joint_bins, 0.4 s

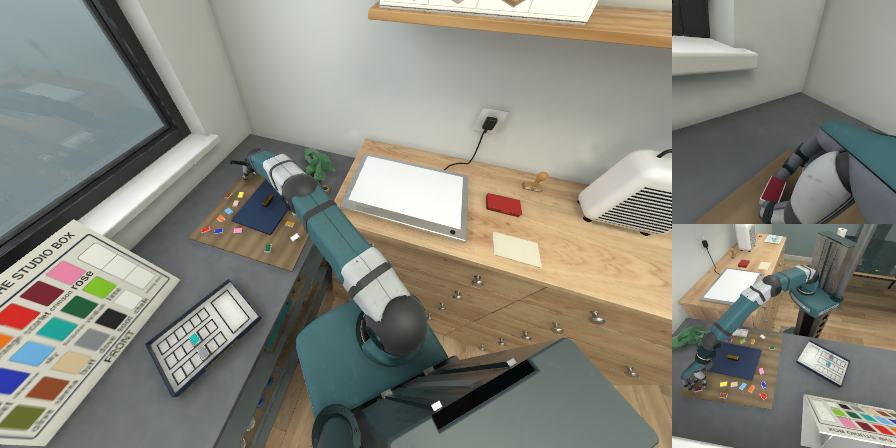R joints -14 73 41 20 43, 861 233 30, 16 47 -87, 94 -33 0, 15, tips 15 24 124, 15 65 125, 6 44 70. Torso joints 568. Base. Camera 8 146 710, 54 -22 -81, -37 -93 0

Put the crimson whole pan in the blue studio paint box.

128 123 129 132 128 0 127 127 128 127 130 128 128 128 127 128 128 128 128
